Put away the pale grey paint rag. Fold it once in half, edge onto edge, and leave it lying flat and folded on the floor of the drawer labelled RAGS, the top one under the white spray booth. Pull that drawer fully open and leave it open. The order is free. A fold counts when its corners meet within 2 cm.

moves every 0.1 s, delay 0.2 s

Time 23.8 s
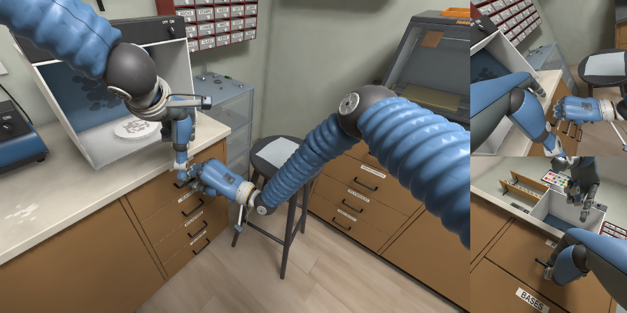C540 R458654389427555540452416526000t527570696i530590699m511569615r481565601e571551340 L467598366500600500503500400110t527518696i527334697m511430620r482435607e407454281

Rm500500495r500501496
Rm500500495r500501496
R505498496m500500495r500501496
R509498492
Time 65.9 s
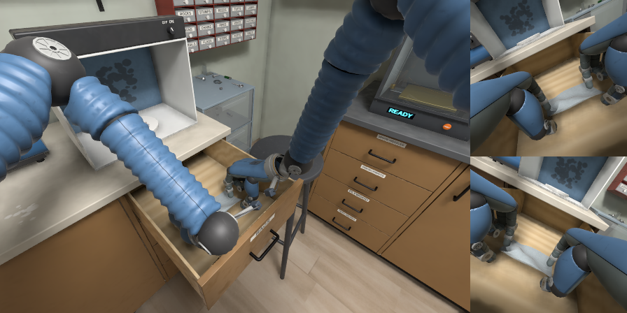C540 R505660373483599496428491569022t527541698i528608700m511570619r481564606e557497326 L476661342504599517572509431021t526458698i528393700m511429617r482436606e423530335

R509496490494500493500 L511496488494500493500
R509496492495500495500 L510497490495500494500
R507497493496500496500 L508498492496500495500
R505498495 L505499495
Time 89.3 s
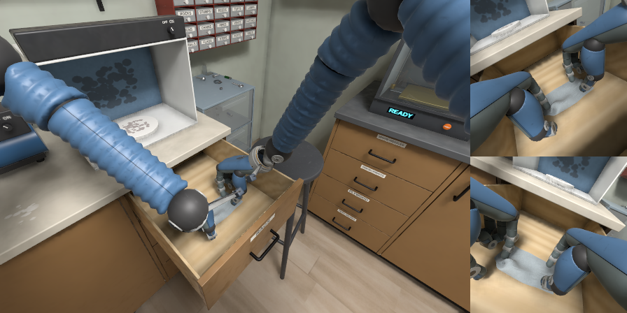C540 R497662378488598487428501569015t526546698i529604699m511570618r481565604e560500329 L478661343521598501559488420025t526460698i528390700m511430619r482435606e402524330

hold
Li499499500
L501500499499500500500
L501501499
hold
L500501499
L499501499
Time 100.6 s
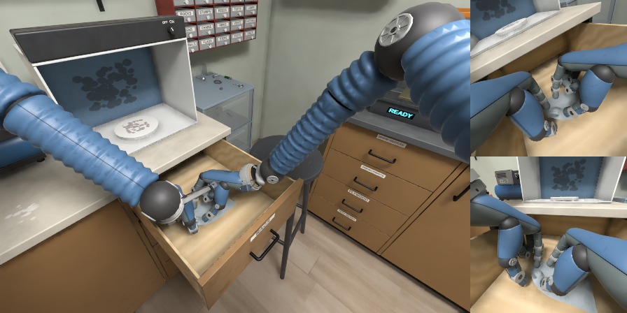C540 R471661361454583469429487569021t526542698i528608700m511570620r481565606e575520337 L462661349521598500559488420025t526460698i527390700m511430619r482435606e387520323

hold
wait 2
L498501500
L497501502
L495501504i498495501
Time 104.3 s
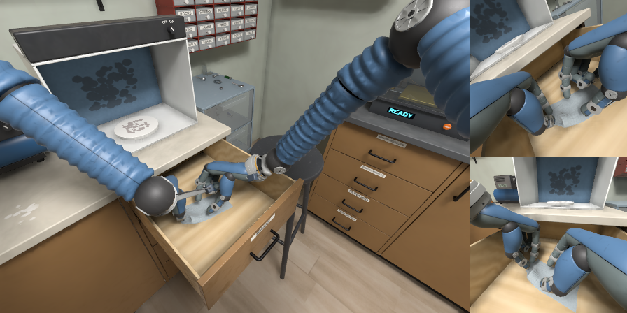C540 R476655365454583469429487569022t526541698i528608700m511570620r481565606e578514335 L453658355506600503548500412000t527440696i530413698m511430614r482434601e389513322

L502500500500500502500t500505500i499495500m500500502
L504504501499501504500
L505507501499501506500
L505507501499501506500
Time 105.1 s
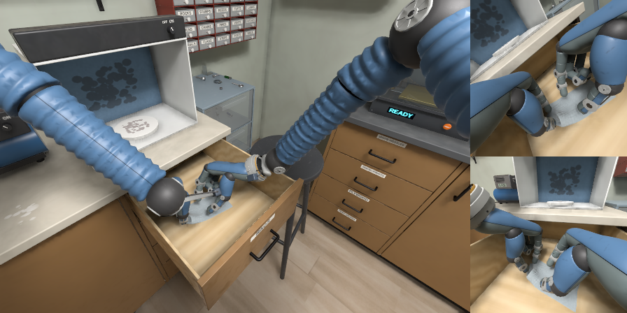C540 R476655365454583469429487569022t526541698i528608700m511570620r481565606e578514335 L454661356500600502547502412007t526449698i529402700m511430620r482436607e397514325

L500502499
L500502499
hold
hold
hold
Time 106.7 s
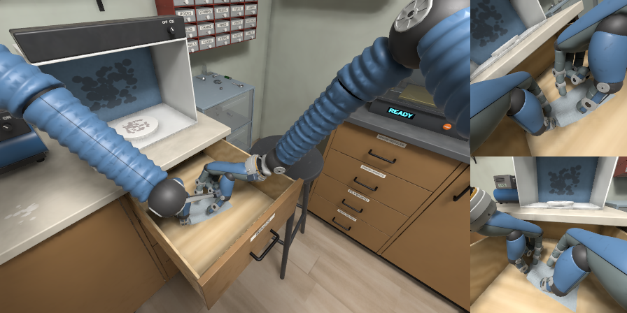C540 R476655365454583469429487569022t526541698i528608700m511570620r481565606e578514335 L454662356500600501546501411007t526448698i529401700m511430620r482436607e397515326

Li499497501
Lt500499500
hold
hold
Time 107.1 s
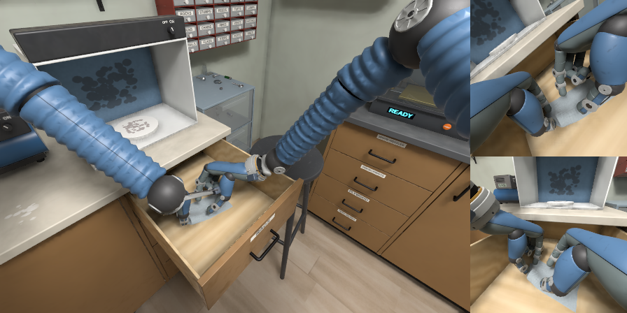C540 R476655365454583469429487569022t526541698i528608700m511570620r481565606e578514335 L454662357501600499546499411009t526450698i529402699m511430620r482436607e396515325

Li501495500
Li502495500
hold
Li502495500
Li502495500
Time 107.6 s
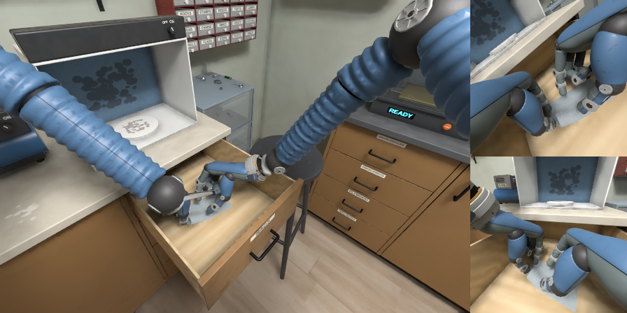C540 R476655365454583469429487569022t526541698i528608700m511570620r481565606e578514335 L454662356501600499546499411008t526449698i530401699m511430620r482436607e396515325

Li502495500
Li502494501
Li502493501
Li502492501
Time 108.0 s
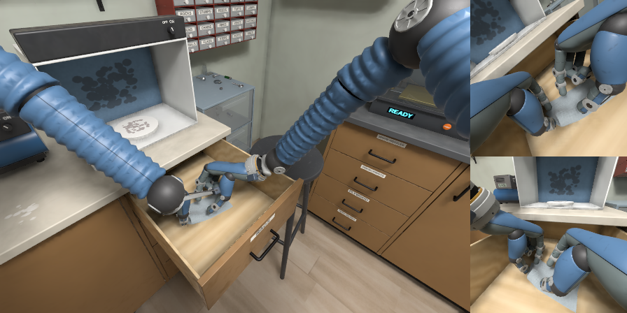C540 R476655365454583469429487569022t526541698i528608700m511570620r481565606e578514335 L454663356501600499546499411010t526449698i533398698m511430620r482436607e396515325

Li502492502
Li502492502
Li502492502
L501501499
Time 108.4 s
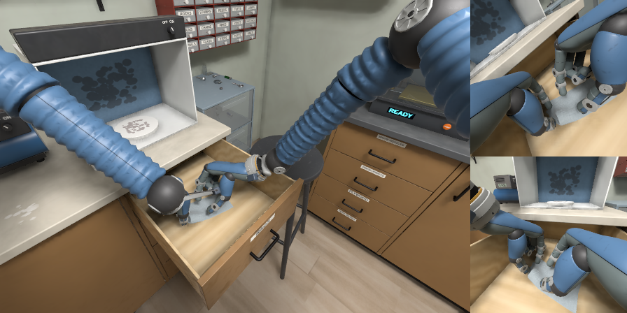C540 R476655365454583469429487569022t526541698i528608700m511570620r481565606e578514335 L454663356501600499546499411012t526449698i535393698m511430620r482436607e396515325

Li501493501
Li500493501
Li500493501
hold
Rt513506501i499512501m500500503
Rt552528494i500547498m498503530r500498516
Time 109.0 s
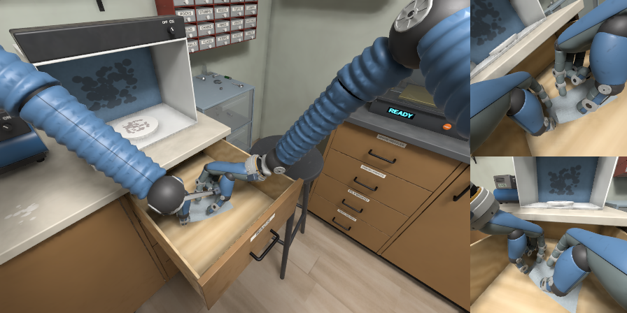C540 R476655365454583469429487569022t526541698i528608700m511570620r481565606e578514335 L454662356501600500546499411015t526449698i537388699m511430620r482436607e396515325

Rt577558472i506585482m495558575r497523563
Rt567583446i515592465m494642559r491597582
Rt522590431i514566463m499666503r489651539
Rt487569444i512530478r492637482
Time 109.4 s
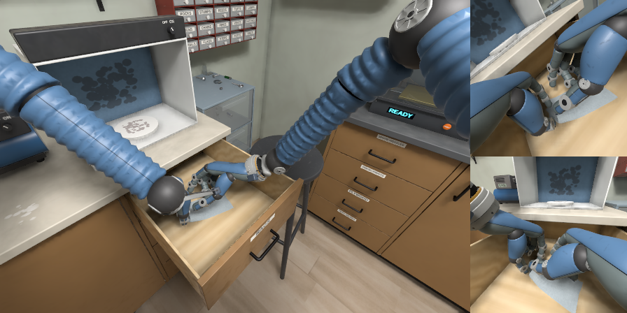C540 R476655365454583469429487569030t595582683i530676692m508599683r480572653e578514335 L454662356501600500546499411015t526449698i537387699m511430620r482436607e396515325

Rt486535469i506511490m503532480 L500502498
Rt487519483i500494506m501502497
Rt481498502i489455532m499460524r500482514
Rt471475511i486402543m499380522r504411533
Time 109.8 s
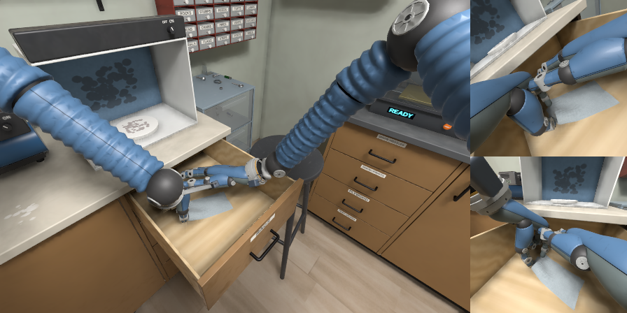C540 R477658363457585470426486566058t613647630i545723661m508739669r470727659e578515335 L454661358503600496547495412017t526449698i537383700m511430620r482436607e394513324

Rt454454508i490375527m502344466r509353494
Rt442438492i498403504m504386430r511369430
Rt460452488m503455439r509433418
Rt476471492i501485496
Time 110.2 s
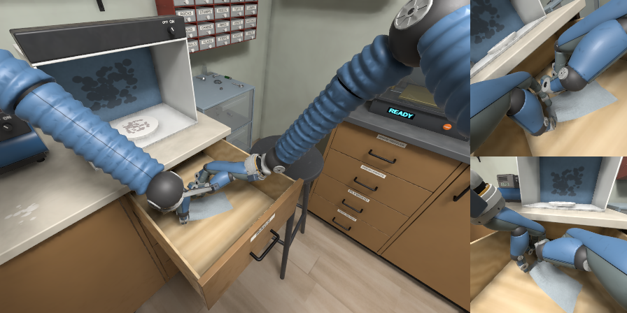C540 R476655366456584470428486568000t572612642i530608705m508589667r475599676e577514335 L454662357502600498547497412018t526449698i537382700m511430620r482436607e394514324

Rt484492493i500502501m500498490r500500488
Rt486495494m501500492 Lt500509500i497498500
R499499499501500500500t495499495r500500499 L501499497t500511500i490504500
R497499500502499501500t498499497i500498499 L501494495i491506500
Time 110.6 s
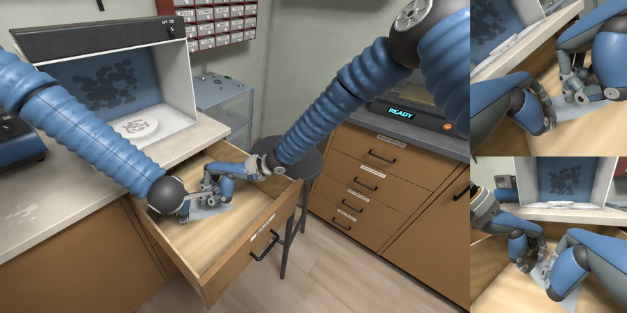C540 R476655365454583469429487569000t541571634i531580699m510570623r482565607e578514335 L454662357501600500546500411018t526449698i537382700m511430620r482436607e396515325

R493499501505498501500t498500497 L502489493498499499500i495508500
R490499502507497502500t498501498 L504484491498497498500t501499500i499501500
R486499502510496502500i500499500 L507485488498494497500t501500500i500503500
R484500503511495502500i500498500 L508489486497492496500
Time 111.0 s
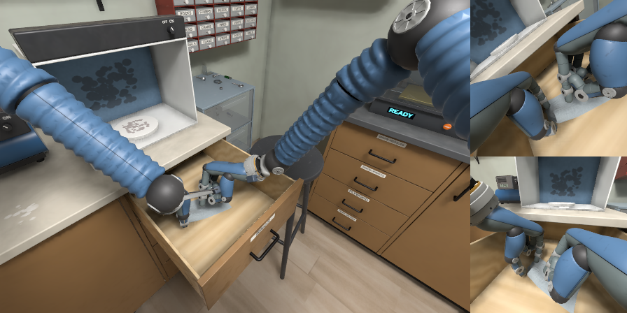C540 R474655366454584471428484568000t538570629i532577698m511570619r482564607e578515335 L455660355501600499547498412025t526460698i528388700m511430620r482436607e396513324

R482500503513495502500i500499500 L508494485497491495500t500501500
R481500504514495503500 L507497486497492495500
R481500503514495503500 L506498487497493495500
R483500504513495503500 L506497489498495496500
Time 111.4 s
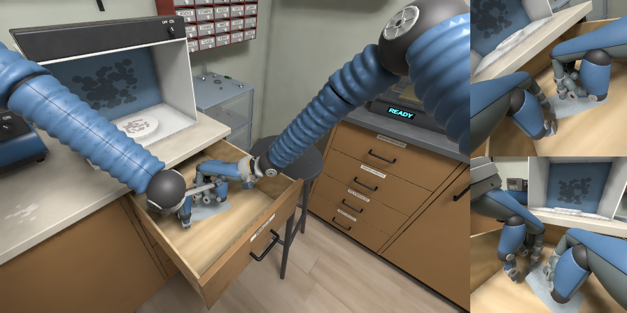C540 R469656368454586478425475561000t537570629i532576698m511570619r482564607e575517336 L457657351506600497554494416024t527460698i528390700m511430620r482436607e395511323

R483501502511496502500 L505497492498496497500
R483503498509496502500 L504498493498497498500
R483504493507497502500
R486505490
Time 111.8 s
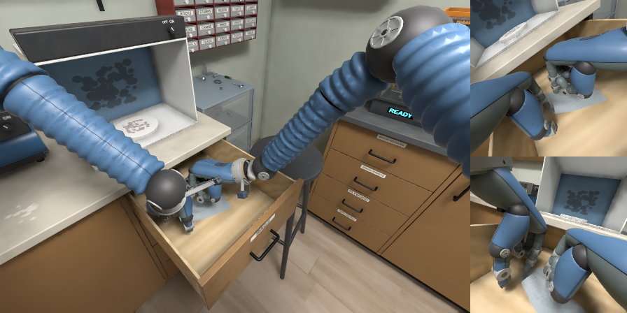C540 R462657370452587490422463551000t537570629i532577699m511570619r482564607e572521337 L459657347512599495560489421024t527460698i528390700m511430620r482436607e393512323

R489504490
R492503490
R495501493
hold
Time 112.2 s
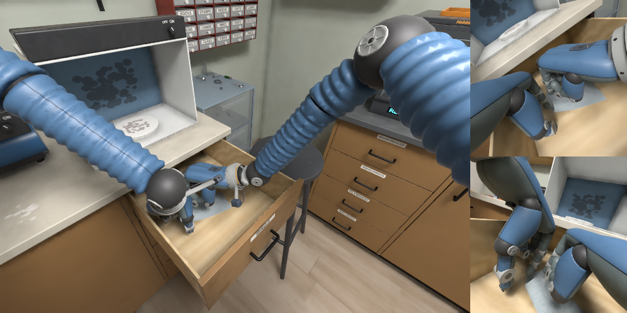C540 R457659368451587493422460547000t537570629i532577699m511570619r482564607e568523337 L460657346513599494561487422024t527460698i528390700m511430620r482436607e393512323

R500499498501500500500
hold
hold
R501498499
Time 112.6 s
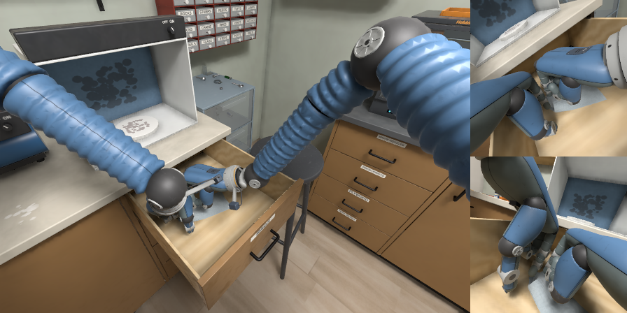C540 R456659366451587493422459547000t537570629i532577699m511570619r482564607e567524337 L460657346513599493561487422024t527460698i528390700m511430620r482436607e393512323

L500501500
L498506502
L497509503
L497511503
L499509501
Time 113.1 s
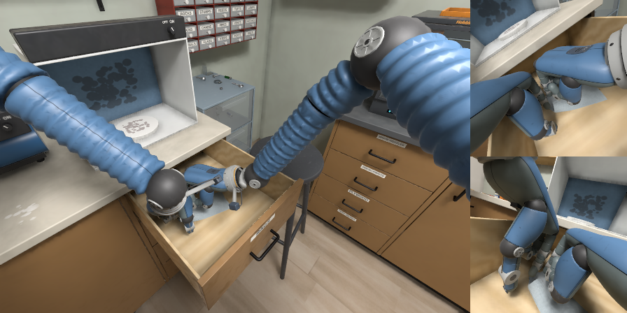C540 R456659366451587494422459547000t537570629i532577699m511570619r482564607e567524337 L459658347513599493561487421024t527460698i528390700m511430620r482436607e393512323

L500507499
L501505499501499500500
L501504499
hold
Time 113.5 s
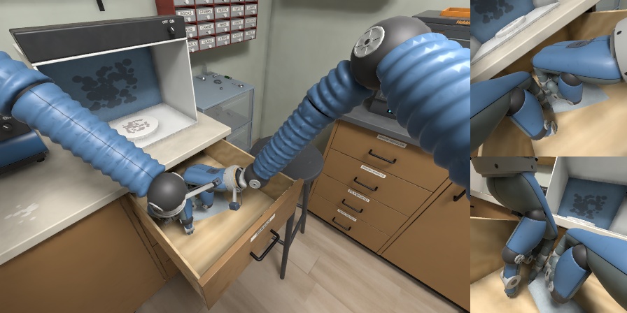C540 R456659366451587494422459547000t537570629i532577699m511570619r482564607e567524337 L459661348513599494561487422024t527460698i528390700m511430620r482436607e393515324

L501503498
L501502498
Li499498500
Li499497500
L501503498
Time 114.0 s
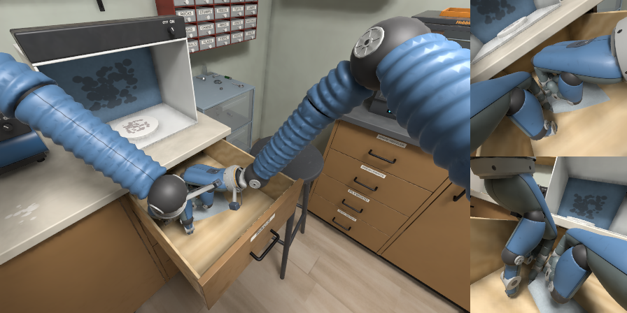C540 R456659367451587494422459547000t537570629i532577699m511570619r482564607e567524337 L459662348512599495561489422023t527460698i528392699m511430620r482436607e394516325

hold
Li499497501
hold
Li499496501
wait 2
R498501498
R495504497 Li499495501
R493507497
R495507498
R498505498
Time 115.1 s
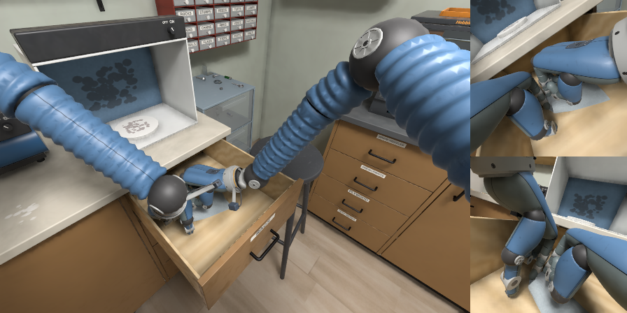C540 R455660366451587494422459547000t537570629i532577699m511570619r482564607e566525338 L459662348512599495561489422024t527460698i528391699m511430620r482436607e394516325

R500503499 Li499494501
R500502499
R500502499
hold
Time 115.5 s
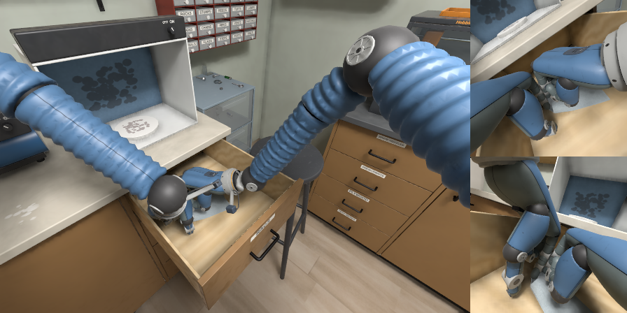C540 R454663366451587494422459547000t537570629i532577699m511570619r482564607e565527338 L459662348512599495561489422024t527460698i528391700m511430620r482436607e394516325

R501501499
R501501499
R501502499 Li499494502
hold
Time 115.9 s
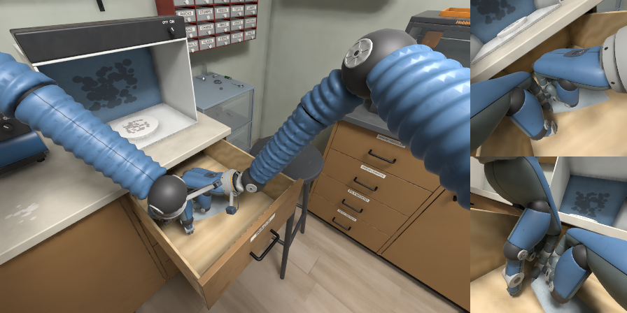C540 R453664366451587494422459547000t537570629i532577699m511570619r482564607e564528338 L459662348512599495561489422024t527460698i527391700m511430620r482436607e394516325

hold
Li499493501
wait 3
R501501500
R500500502
R500500504 Li499492500
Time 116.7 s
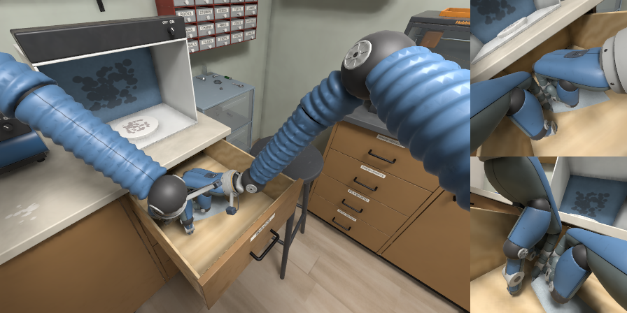C540 R453664366451587494422459547000t537570629i532577699m511570619r482564607e564529338 L459661348512599495561489422024t527460698i527391700m511430620r482436607e394516325

R500500506
R500500507
R499500507
R499500507 Li499494501
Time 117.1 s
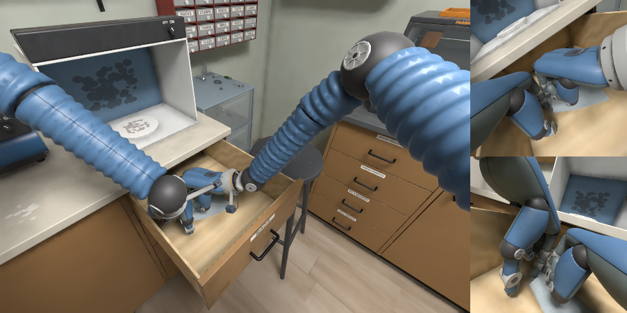C540 R453664368451587493422459547000t537570629i532576698m511570619r482564607e564529338 L459662348512599495561489422024t527460698i527389699m511430620r482436607e394516325

R499500507i500501500
R500499507 Li499495501
R500500507
R500500506i500502501
